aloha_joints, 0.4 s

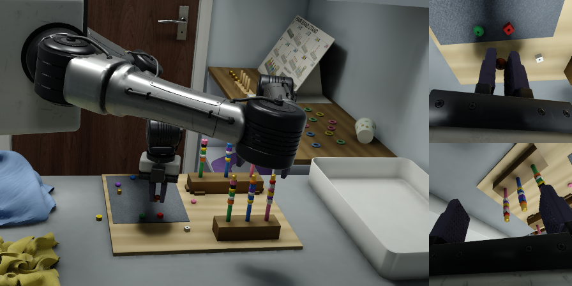R joints 84 45 -93 110 83 -85 20, 491 -199 246, 1 0 -100, -70 71 0, 94. L joints 61 17 -100 115 56 -86 -14, 317 -9 88, 0 -1 -100, 90 -43 0, 15. Torso joints 408. Base. Camera -179 -1295 831, 41 82 -39, 91 -40 11
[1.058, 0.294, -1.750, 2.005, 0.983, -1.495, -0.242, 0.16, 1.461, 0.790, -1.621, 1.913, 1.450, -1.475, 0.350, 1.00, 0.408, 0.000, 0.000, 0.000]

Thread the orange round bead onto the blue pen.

[1.164, 0.408, -1.644, 1.941, 1.135, -1.494, -0.293, 0.10, 1.461, 0.790, -1.621, 1.913, 1.449, -1.475, 0.351, 1.00, 0.409, 0.000, 0.000, 0.000]
